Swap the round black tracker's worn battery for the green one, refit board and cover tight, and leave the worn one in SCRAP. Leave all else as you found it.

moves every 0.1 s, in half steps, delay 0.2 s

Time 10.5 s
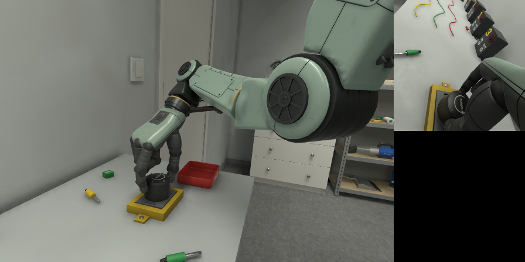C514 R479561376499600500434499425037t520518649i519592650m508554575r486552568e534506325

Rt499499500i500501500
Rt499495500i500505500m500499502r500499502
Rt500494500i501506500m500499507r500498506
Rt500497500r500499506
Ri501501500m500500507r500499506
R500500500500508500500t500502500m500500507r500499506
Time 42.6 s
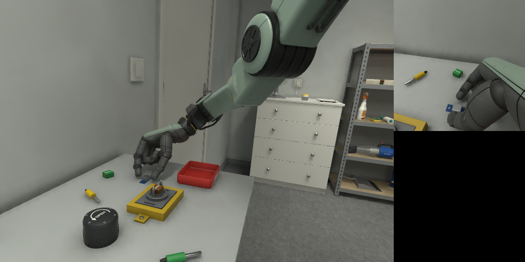C514 R468570407480582447407501537017t520531649i520582650m508553582r486551573e531488357

R509458478m500500503
R513462467m500499503r500499502
R520470452m500500502
R523476442m500500502
R528478432m500500501
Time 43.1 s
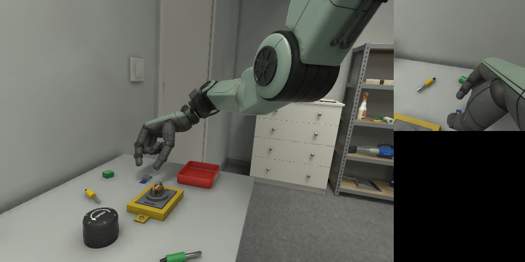C514 R471559400480582447407501537019t519530649i520583650m508552589r486548580e536500341

R534482419
R534494419
R528504432
R518518457
R506534483i500498500
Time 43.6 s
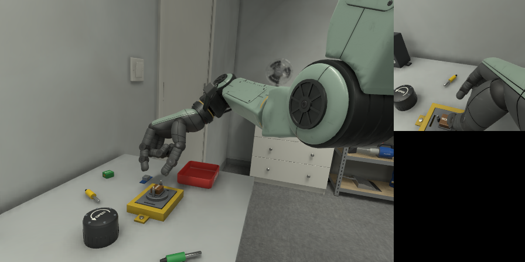C514 R479556380479583447407500537019t519530649i520583650m508552589r486548580e543509320

R501538497t500504500i500494500
R500532500t500505500i500493500
R500520500t500505500i501493500
Rt500504500i501493500
Rt500504500i501493500
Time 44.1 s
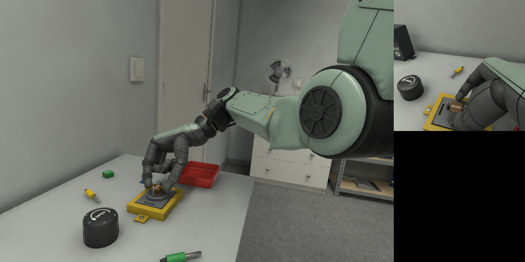C514 R480564377480582446407501537011t520534649i521576651m508552589r486548580e543510318

Rt500504500i501493500
Rt500503499i500495498r500500499
Rt500508497i501491496m500500497r500500497
Rt501513496i502487495m500500496r500500496
R500492500t501514496i502488496
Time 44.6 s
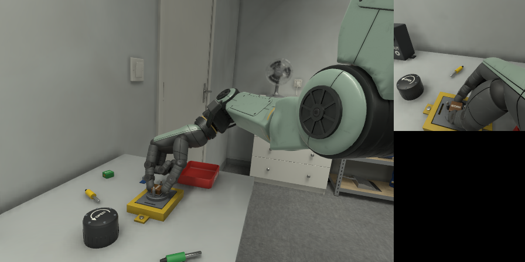C514 R480564377480582447407501537008t519535649i521572650m508553589r486548579e544510318

R500480500m500500496r500500496
R501470502m500500496
R503460503502502499500t502513497m500500496r500500497
R515462522506504498500m500500496r500501497
R529472544509506496500
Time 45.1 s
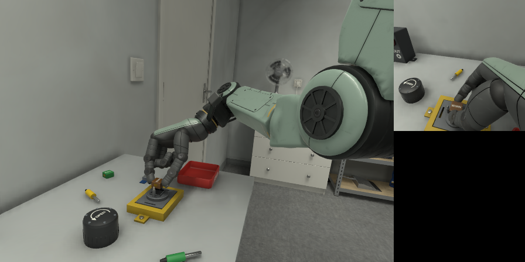C514 R480557378479583447407501537007t519536648i521572650m508553583r487548573e544510318

R542484567513508495500m500500496r500501497
R552492581515510494500
R554500587513510495500m500500497r500501497
R554506587512510493500m500501498
R551512579512508493500
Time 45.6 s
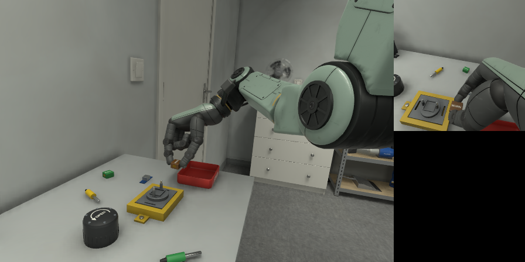C514 R492554397479589459411500545007t519536648i521572650m508553578r486550569e546507326

R546518572511506494500m500501499r500502499
R536518555507504495500
R522514535506504498500
R511508517
R504502505
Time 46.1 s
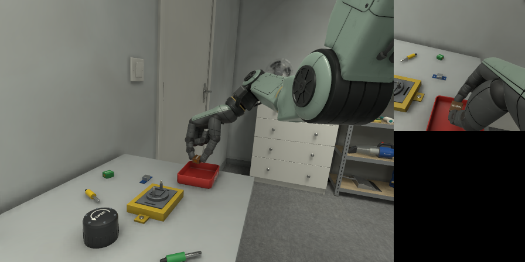C514 R503558414481592466413500549008t519536648i521572650m508554576r486552567e548503336

hold
hold
R500510500
R502522499
R501534497
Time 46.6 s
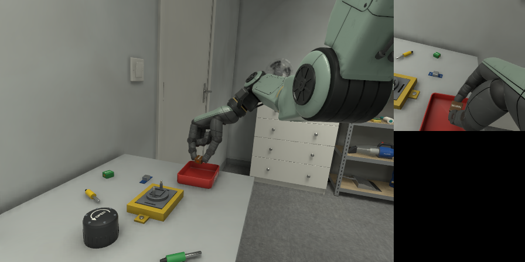C514 R504559415481593468413499550008t519536648i521572650m508554576r486552567e548503337

R499542498
R500536500
R500524500502500499500
R500512500
hold
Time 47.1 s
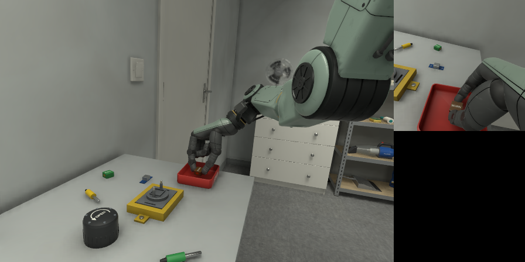C514 R504568415481593467413499550008t519536648i521572650m508554576r486552567e548502338

hold
Rt501510498i501491498
Rt500503499i500497499
Rt500499500i500500499
Ri500500499
Rt500499500i500501500
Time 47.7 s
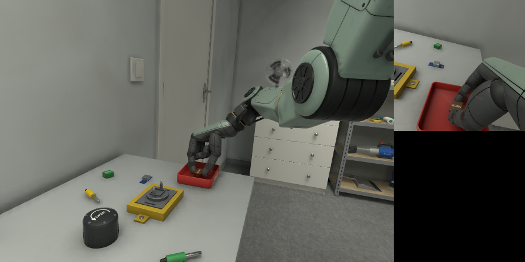C514 R504569415481593468413499550009t519535649i521573650m508554576r486552567e548502338

hold
Rt501497500i500503500
Rt500495500i499507500m500499503r500498503
Rm500498505r500497507
Rt500498500m500499509r500497508
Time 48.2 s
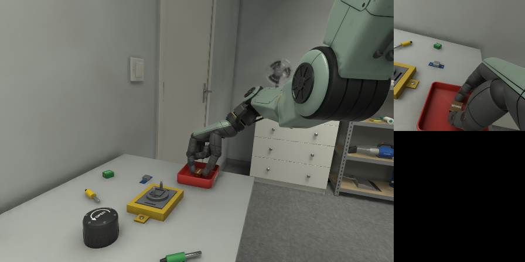C514 R504569415481593468413499550013t520533649i521575650m508554576r486552567e548502338

Rt500501500m500501506r500498508
R500490500m500500504r500499506
R500476500m500500503r500500504
R498464501m500500503
R494458500498500501500t500499500i500501500
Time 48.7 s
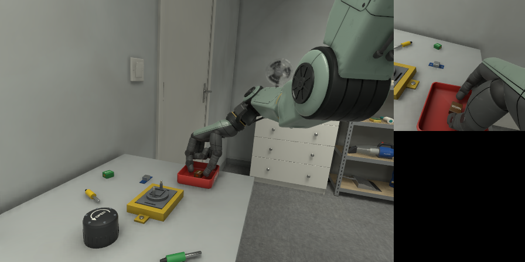C514 R504567415481593468413499550018t519531649i520581650m508553585r487548578e548503338

R472462500494504502500m499500503
R443472502491508504500
R418484503489510506500
R403492502488510507500m500500501
R398498502488510507500
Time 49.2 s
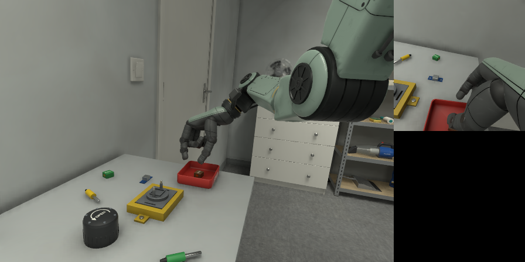C514 R495558416478591465416500554019t519530649i520582650m508552589r487549579e545502339

R396502503490512508500
R396508501492512507500
R396512503492510507500
R404516502494508507500
R417518501496508506500
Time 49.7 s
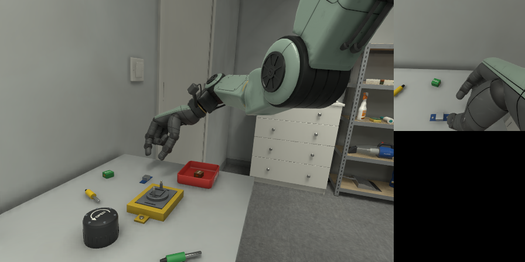C514 R469558416470586458420501561019t519530649i520582650m508552589r487549579e536499343

R441516501498506505500
R464512501499504503500
R485508501
hold
hold
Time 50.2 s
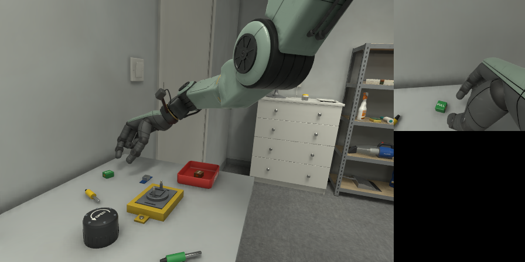C514 R449562416464582456424502565019t519530649i520582650m508552589r487549579e527493349

R491504493
R479512484
R469524473
R462532467t500502500i500497500
R472532476t500505500i500494500
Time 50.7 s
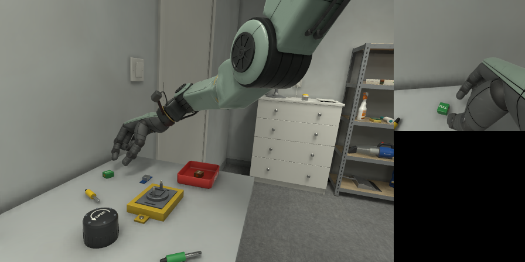C514 R445564414464582456424501565019t519530649i520583650m508552589r487549579e525493348

R488526490
R497514497501500502500t500504500i500494500
Rt500504500i501494500
R502500499t500504500i501494500
Rt500501500
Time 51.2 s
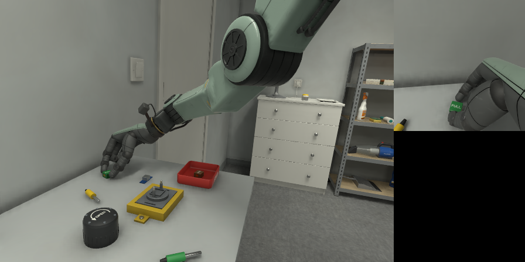C514 R440571410463582456424501565011t519534649i521577650m508552589r487549579e522492348

Rt500504499i500494498m500500499
Rt501509497i501490496m500500496r500500497
Rt501513496i502488495r500500496
Ri502489496m500500496
R499498498t501513497i502488497m500500496r500500497
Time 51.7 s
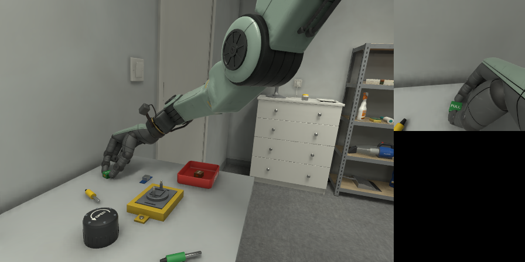C514 R440571410463582456424501565008t520536649i521572650m508553587r487549578e523492348

R499490498m500500496r500500497
R503478497m500500496r500500497
R513462489501496497500m500500496r500501497
R526452478500490496500r500501497
R542454465500488496500m500500497r500501497
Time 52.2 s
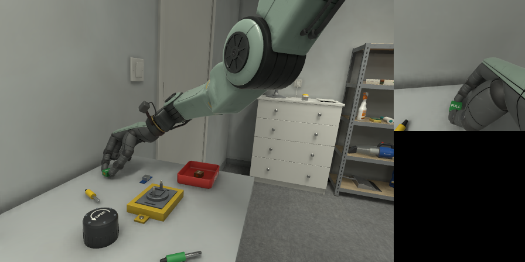C514 R441567409464582456424501565007t519536648i521572650m508553581r487549573e525495344

R555462454500486496500m500500497r500501497
R564470444500484494500
R569474440499484492500t502513497m500501498r500501498
R570480437499482492500
R573486438500482494500
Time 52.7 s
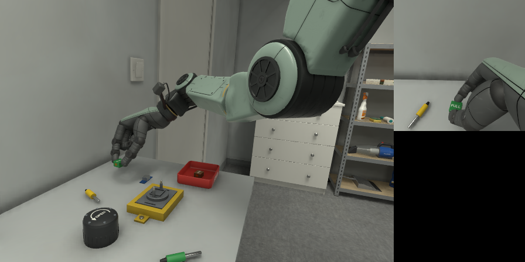C514 R453557399472585454417503556007t519536648i521572650m508553577r486550569e532503333

R571494439500482494500
R569500440499482492500
R555508452500482494500
R537516467499486496500
R522522483499492496500
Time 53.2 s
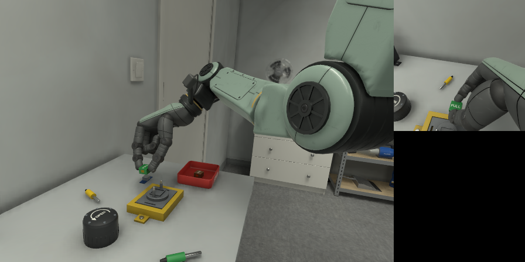C514 R475554380487587453410509542008t520537649i521572650m508554576r486551568e542510317

R509522495
R500514500499498498500
hold
hold
R502502499496500501500
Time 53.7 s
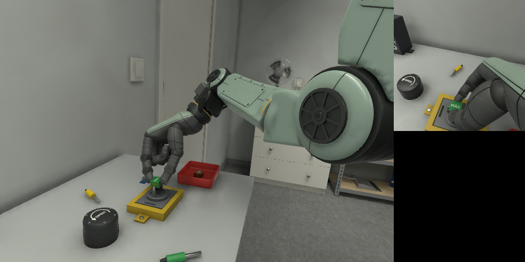C514 R479559377491587452408511537008t520537649i521572650m508554576r486551568e542510317

R503504501494502502500
R501506504496502501500
R501510502
R501512502
R503512501
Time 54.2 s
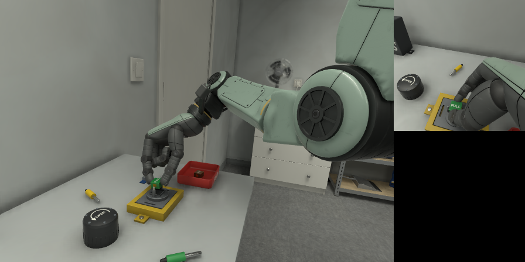C514 R479560377490585449408511537008t520537649i521572650m508554576r486551568e542510318

R503510501
R500508500
R497504499
R497500497
R497500497
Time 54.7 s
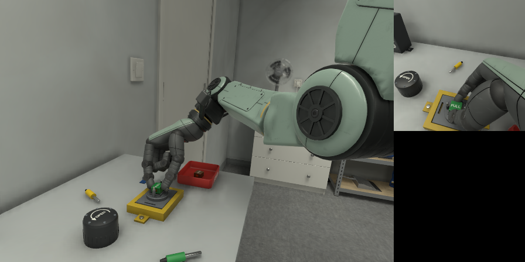C514 R480563377490585449408511537008t520537649i521572650m508554576r486551568e542510318

R495500498
R497502499499500503500
R503504501496500508500
R505506502495500510500
R505506502494500513500
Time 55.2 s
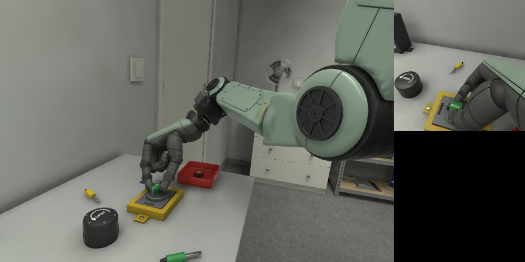C514 R479563377489585449408511537008t520536649i521572650m508554576r486551568e542510318

R505502502495500515500
R505502502494500513500
R503502501496500508500
hold
hold
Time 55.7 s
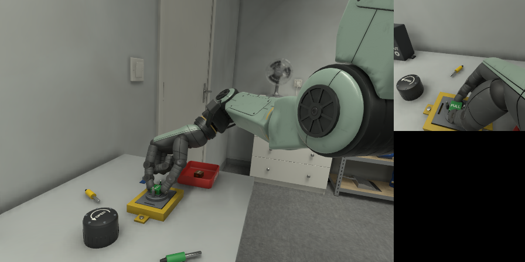C514 R480564378479580444407501537008t520537649i521572650m508554576r486551568e543509320

hold
hold
Rt501506498i501494498
Rt501500500i500499500
Rt500499500i500501500
hold
